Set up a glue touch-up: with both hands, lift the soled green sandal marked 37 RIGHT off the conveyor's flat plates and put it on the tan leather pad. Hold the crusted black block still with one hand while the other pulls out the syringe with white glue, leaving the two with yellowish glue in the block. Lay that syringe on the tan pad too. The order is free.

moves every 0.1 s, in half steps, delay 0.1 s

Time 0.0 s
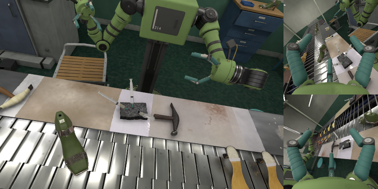C547 R456587425540507409412532464102e459647484 L556581370406507532532501595102e622615409

hold
R500502496502500498500 L498504500
R501506490504502496500 L496508502498498498500
R503514476511502493500 L492520503497496494500
R504522462517504490500 L488532503493494491500
R506532448524506485500 L483546504491492487500
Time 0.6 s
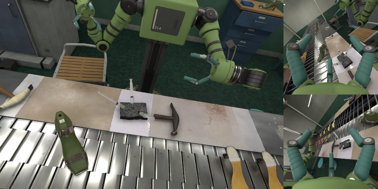C547 R456588424540509409413534465102e459647485 L556582370405508531532501595102e622616409

R508540434531508479500 L479558506488490482489
R511546427535510476500 L477566507486490480500
R513550423537510476494 L475570507486488480479
R515552423537512476500 L475570507486488480500
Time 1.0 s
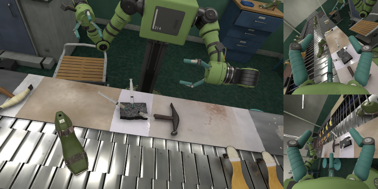C547 R458594414538519410416548475102e458646485 L552591371405519526527504596092e624619412

R517554425537510474486 L473572507486488480488
R521556428539510474500 L473570507486488480500
R526558433539510474489e488490468 L473572505486488478488
R532562437539512476500 L475570507486488478500
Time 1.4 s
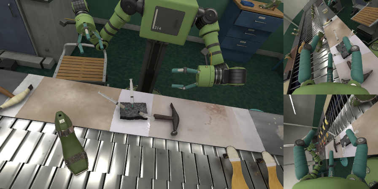C547 R461603401537533413423564492088e455644482 L548603372406531517521510597070e626624415

R539562444537512474486 L475570507486488478489
R546564453537510474500 L475570507486488480500
R551566464537510474485 L475570507486488480489
R557568475539510474500 L475570507486488480500
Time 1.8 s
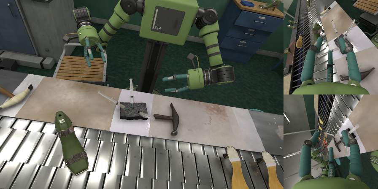C547 R467613391538547420433574512066e454643477 L544615373410544507515515598050e627627419

R560568485539510476488 L475570507486488480488
R565568494539510476500 L475570507486488480500
R568566502537510476493 L475570507486488478500
R570566506537510474500e538520486 L475570507486488478500
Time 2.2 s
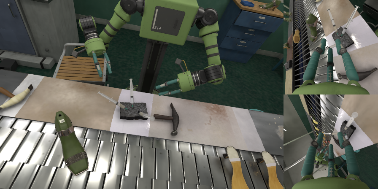C547 R476625388541558430446577533044e457644473 L539627374416554497511521597030e627631422

R570566508537510474500e542522489 L475570505486488478500
R568566504539510474500e544520487 L475570505486488480500
R566566502537508474500e542518489 L477568505486488480500
R561564499535508476500 L479562508488488482500
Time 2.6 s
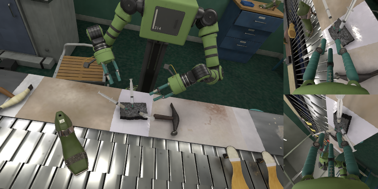C547 R488636389546566441460575553038e463648472 L535639375424564487507528596030e626634424

R553558496531508479500 L481554508488490484500
R543546495524506485500 L485542504491492487500
R531532494517504490500 L488530503493494491500
R519520496511502493500 L494518501497496494500
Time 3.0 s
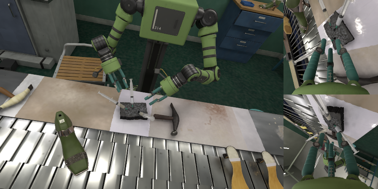C547 R498646388553570452472568568038e469650470 L532649376431569478504534594030e623637426

L496510502
hold
hold
hold
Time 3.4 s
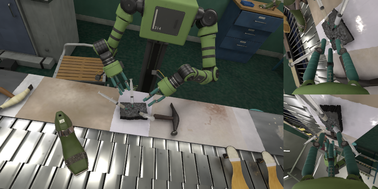C547 R500649388554571455474565571038e471651469 L531651376434571476503535594030e622638427

R504504500 L500508500
R508510499 L496516500
R516520500 L492532497
R522526499 L488540497
R526530499 L489548495
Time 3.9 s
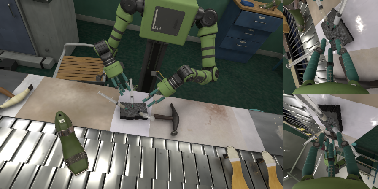C547 R501650388554571455474565571038e472651470 L530653376434571476503535594030e622638427

R526528501 L488546497
R524526501 L492542497
R522524501 L494536497
R520522500 L498530498
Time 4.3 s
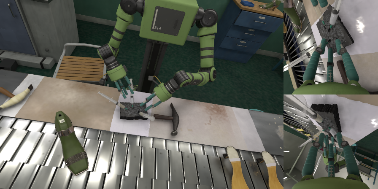C547 R506655388554571455474565571038e475653472 L528661376434571476503535594030e620640429

R518520500 L498526500
R516516500 L500522500
R510512497 L498524500
hold
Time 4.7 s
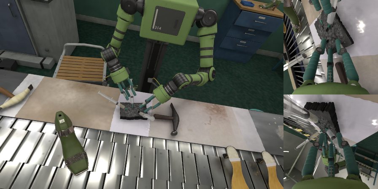C547 R509658388554571454474566571038e477653474 L528664375433570475503536593030e620641431

R500506496500500500474
hold
R498504496
hold
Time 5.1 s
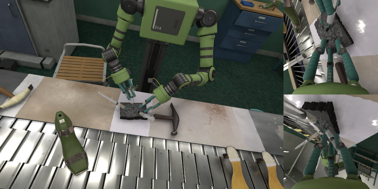C547 R510659388554571454474566571020e477654474 L528664375433570475503536593030e620641431

hold
hold
R498500498500500500490
R498498502
R497494510
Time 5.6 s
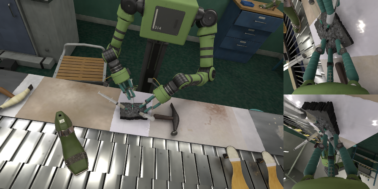C547 R510659388554571454474566571019e477654474 L528664375433570475503536593030e620641431

R496490520
R493482529
R492476535
R492478531e498500518
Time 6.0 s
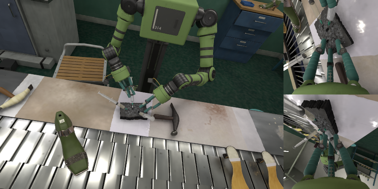C547 R509657391554571454474566571019e476654477 L528664375433570475503536593030e620641431

R493486525e500500514
R496492514
R498498504
hold
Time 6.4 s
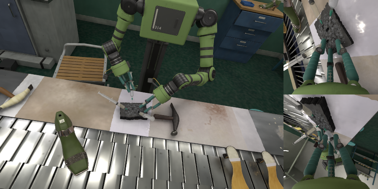C547 R508654397554571454474566571019e476654479 L528664375433570475503536593030e620641431

hold
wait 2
R497502494
R497504494
R497504494
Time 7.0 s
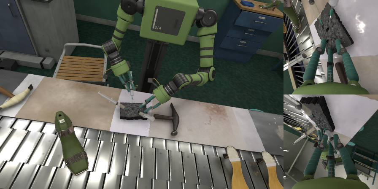C547 R508654397554571454474566571019e476654479 L528664375433570475503536593030e620641431

hold
hold
R489494493500498502500 L498520500
R477486487495496505500 L498516500
R454470480491494511500 L498510500
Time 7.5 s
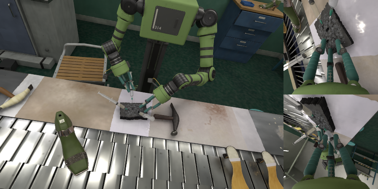C547 R508654396554571454474566571019e476654479 L528664375433570475503536593030e620641431

R435458474486490516500 L500502500
R411448469481488522500 L500492500
R395444466477484525500 L502484500500498498500
R383446466475484527500e429460473 L506474501500494500500
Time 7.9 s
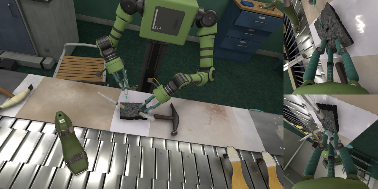C547 R498648393550572452465568564019e468651474 L528664375434571476503535593030e619641430

R375452467475482527500e434458482 L510470501498488502515
R371464471475484527500e438460493 L516472502498482504500
R368474472474484529500e443462503 L520478504498476504534
R366488476474484529500e450466512 L524478505498474504500
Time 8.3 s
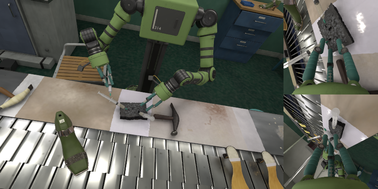C547 R478639387544572446448569550019e456644470 L529659376435570471498536593043e620641431

R366500478474484529500e458470517 L526480505498472504525
R365514482474484529500e465476520 L528478503498470504500
R367526484474484529500e471480521 L528480503498470504523e496520532
R369540487474484529500e478486520 L528478503498470504500e483528540
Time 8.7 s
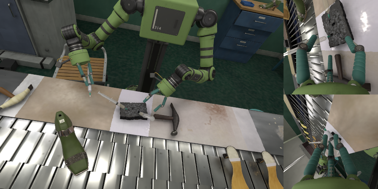C547 R455638383538570440433566534019e449638473 L534656376439568460482537591083e622643435

R372550489474484529500e484488516 L526480505498470504500e471532545
R380564492474484529500e490494513 L524482505498472502500e467530544
R386576495474484531500e495496507 L522484505500474502500e469524539
R398586496474484529500e500500502 L518488502500480502500e472520531
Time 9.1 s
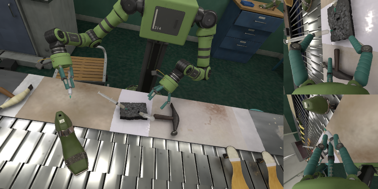C547 R434646381534566433420558517019e445636475 L538652377445566449466538586097e619648442

R408594497476484529500 L512492501500486502500e477516525
R428592498479486524500 L506496501
R446586500484490520500
R468570500490494513500
